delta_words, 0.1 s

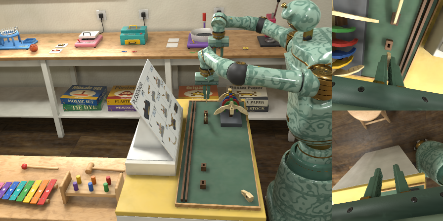R 254 746 1895, 0 100 0, 99 0 -12, 24. L 156 813 1563, 0 100 1, -99 -1 11, 5. Base. Camera 927, -3 49 87, 100 5 0

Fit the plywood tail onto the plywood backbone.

R right 0 L right 26 up 37 away 19 tipaway 0 close 5 B500500500
